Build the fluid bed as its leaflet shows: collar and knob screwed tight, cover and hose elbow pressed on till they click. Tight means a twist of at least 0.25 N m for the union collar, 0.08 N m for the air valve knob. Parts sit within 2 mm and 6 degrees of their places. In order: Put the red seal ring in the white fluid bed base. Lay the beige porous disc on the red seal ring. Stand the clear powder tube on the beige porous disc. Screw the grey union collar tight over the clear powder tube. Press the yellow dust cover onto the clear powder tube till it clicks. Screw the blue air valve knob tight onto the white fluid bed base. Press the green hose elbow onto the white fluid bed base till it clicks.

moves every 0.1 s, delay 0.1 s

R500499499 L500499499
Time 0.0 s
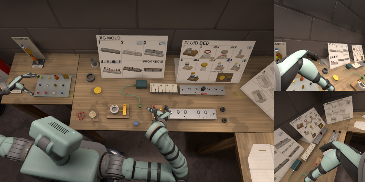C568 R525727319460560569591538518081t513490603i518589604m503590605e551746243 L367728350584553493488506401081t513510603i518411604m503411605e284753290

B500496502
B501484508
R502499498 B503470515
B504458521
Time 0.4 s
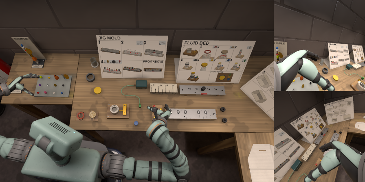C568 R528727321459561568590538521081t513490603i518589604m503590605e557746246 L369728348585553495490506401081t513510603i518411604m503411605e290753287

B505449526
B505445528
B505446527
L496499499 B505452524
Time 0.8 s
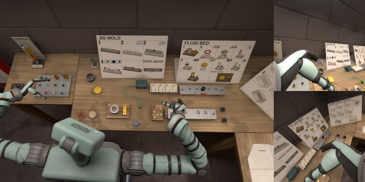C568 R547728329453560565588539528081t513490603i518589604m503590605e580746257 L387728343584554502498506400081t513510603i518411604m503411605e310753275

B504463519
B502476512
hold
hold
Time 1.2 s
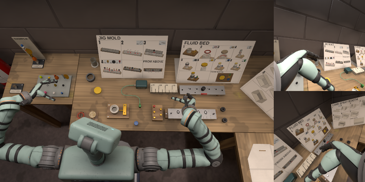C568 R555728334450560563587539531081t513490603i518589604m503590605e590746263 L395728342584554505502506400081t513510603i518411604m503411605e320753270

hold
hold
hold
hold
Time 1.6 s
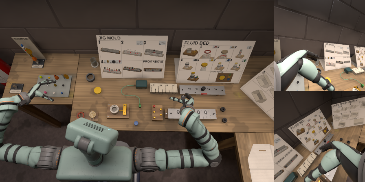C568 R553727334451560563587538531081t513490603i518589604m503590605e590746263 L393728342584553505502506400081t513510603i518411604m503411605e320753271

hold
hold
hold
hold
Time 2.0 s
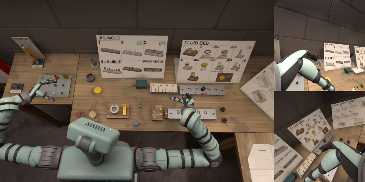C568 R554727333451560563587538531081t513490603i518589604m503590605e590746263 L393728342584553505502506400081t513510603i518411604m503411605e320753271

Li501500500
Lm501500500
Li502500500m502500500
hold
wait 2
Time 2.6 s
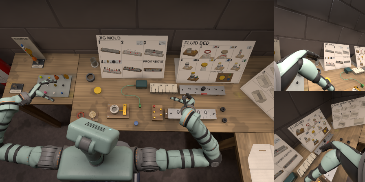C568 R554727334451560563587538531081t513490603i518589604m503590605e590746263 L393728342584553505502506400081t513510603i520411604m505411605e320753271

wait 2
L501500499500501501500
L505505498502504504500
L511513498505509509500
L517522497507516515500e502501515
L522530494510523520500e504501521
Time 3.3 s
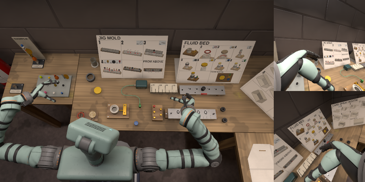C568 R554727333451560563587538531081t513490603i518589604m503590605e590746263 L397733341579562499491511401081t513510603i520411604m505411605e320753274

L525536491513529523500
L526540488516534524500
L524541484517538524500e506495525
L520541483518541523500e507491525
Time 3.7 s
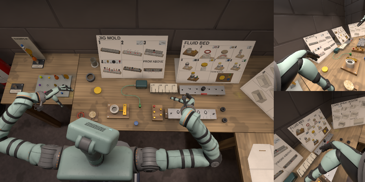C568 R554727334451560563587538531081t513490603i518589604m503590605e590746263 L407751337548587485442518421081t513510603i520411604m505411605e322751285

L516538482518542520500e507490523
L511534482516541517500e507489521
L506529483514538513500e507489517
L503522486511532510500e506490514
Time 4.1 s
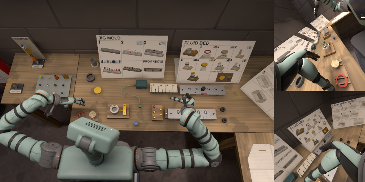C568 R554727334451560563587538531081t513490603i518589604m503590605e590746263 L412769330511599491404509475081t513510603i520411604m505411605e325747293

L501516488508525507500e505493511
L500510492505517504500e504496508
L499504496502508502500e503498505
hold
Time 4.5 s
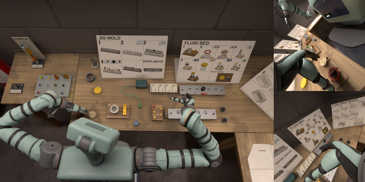C568 R554727333451560563587538531081t513490603i518589604m503590605e590746263 L412775326500600500400500509081t513510603i520411604m505411605e327744297

hold
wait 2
L500498498
hold
L499498499
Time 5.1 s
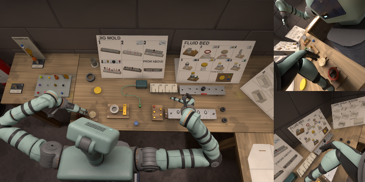C568 R554727334451560563587538531081t513490603i518589604m503590605e590746263 L412775326500600500400500509081t513510603i520411604m505411605e327744296

L499498499
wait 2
L499508499t500496501i500508501m500505500
L499518499t500490501i500513501m500511500
L499522498t500488501i500513500m500512500
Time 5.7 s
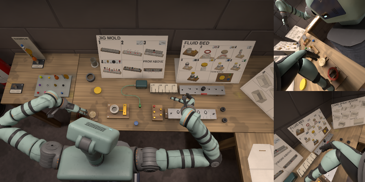C568 R554727333451560563587538531081t513490603i518589604m503590605e590746263 L412778326500600500400500509080t513508604i520416605m505414605e326746296

L499523498501500500500t500488500i500504500m500511500
L499520499t500496500i500504500m500505500
L500516499t500496500m500504500
L500511498t500496500i500504500
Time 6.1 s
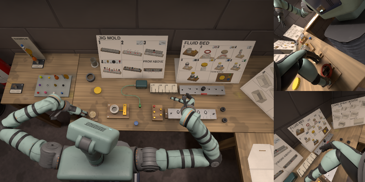C568 R554727334451560563587538531081t513490603i518589604m503590605e590746263 L412788326500600500400500509058t513496605i520426605m505425605e326751295

L499507499t500498500i500501500
L499503499t500497500i500502500m500502500
Lt500501500i500499500m500501500
Lt500501500i500499500
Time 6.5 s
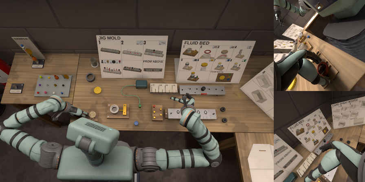C568 R554727334451560563587538531081t513490603i518589604m503590605e590746263 L412791325500600500400500509052t513493605i520429605m505428605e326752294

Lt500498500i500503500m500503500
Lt500496500i500505500m500505500
Lt500496500m500505500
Lt500496500i500505500m500505500
Lt500496500i500505500m500505500
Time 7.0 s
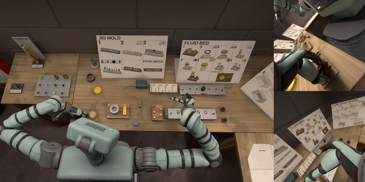C568 R554727334451560563587538531081t513490603i518589604m503590605e590746263 L412791325500600500400500509045t513490605i520432605m505433605e326752294

Lt500496500i500505500m500505500
Lt500501500i500505500m500501500
Lt500498500i500501500m500501500
Lt500494499i500501499m500502499
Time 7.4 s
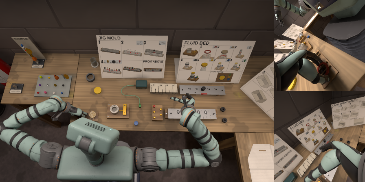C568 R554727334451560563587538531081t513490603i518589604m503590605e590746263 L412791325500600500400500509041t513490605i520437606m505436606e326752294

hold
L500498499i500502500
L500492499t500496500m500503500
L500485499
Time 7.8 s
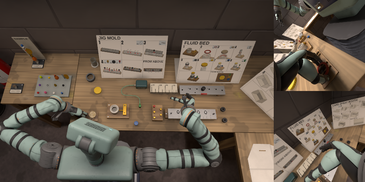C568 R554727334451560563587538531081t513490603i518589604m503590605e590746263 L412791325500600500400500509039t513488604i520436605m505436605e326752295

L499482499
L499483499
L500490499
L500496500
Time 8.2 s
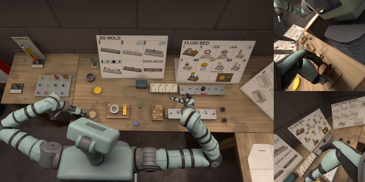C568 R554727333451560563587538531081t513490603i518589604m503590605e590746263 L412784325500600501400500509039t513489605i520437606m505436606e326748295

Lt500495500m500503499
hold
L500497498501501499500t500494499
L505491498506503498500
